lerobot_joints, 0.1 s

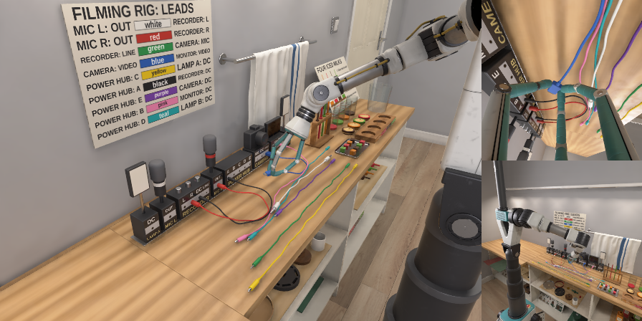R joints 50 68 -81 104 89 -39 -126, 518 -286 56, 22 48 -85, -89 46 4, 11, tips 0 -27 199, 3 2 199, -5 1 200. Torso joints 465. Base. Camera 48 555 600, 52 -72 -46, -81 -59 0
{"j1.pos": 49.7, "j2.pos": 68.1, "j3.pos": -81.4, "j4.pos": 103.9, "j5.pos": 88.8, "j6.pos": -38.6, "j7.pos": -125.9, "grip.pos": 6, "thumb_x.pos": 0.0, "thumb_y.pos": -26.8, "thumb_z.pos": 198.8, "index_x.pos": 3.0, "index_y.pos": 1.5, "index_z.pos": 199.4, "middle_x.pos": -4.9, "middle_y.pos": 1.5, "middle_z.pos": 199.9, "t1.pos": 464.7, "forward.pos": 0.0, "left.pos": 0.0, "turn_left.pos": 0.0}

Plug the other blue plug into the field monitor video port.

{"j1.pos": 50.1, "j2.pos": 70.2, "j3.pos": -80.8, "j4.pos": 105.7, "j5.pos": 88.0, "j6.pos": -38.5, "j7.pos": -122.2, "grip.pos": 10, "thumb_x.pos": 0.0, "thumb_y.pos": -16.3, "thumb_z.pos": 196.5, "index_x.pos": -12.2, "index_y.pos": -7.4, "index_z.pos": 192.2, "middle_x.pos": 12.2, "middle_y.pos": -6.5, "middle_z.pos": 192.7, "t1.pos": 464.7, "forward.pos": -0.1, "left.pos": 0.0, "turn_left.pos": 0.0}
